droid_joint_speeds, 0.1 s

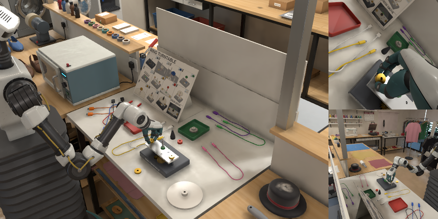R joints 16 20 115 31 -92 -10, 483 -271 948, 0 -1 -100, 92 38 -1, 17, tips 16 29 124, 24 61 125, 6 62 125, -10 41 58, -21 40 53. Torso joints 390. Camera -88 -1423 1955, 41 73 -55, 86 -51 -5

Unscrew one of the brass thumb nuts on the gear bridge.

[0.48, 0.28, -0.67, 1.40, -0.48, -1.84, 0.97, 0.000, 0.000, 0.000, 0.000, 0.000, 0.000, 0.000, 0.000, 0.000, 0.000, 0.000, 0.000, 0.000, 0.000, 0.000, 0.000]
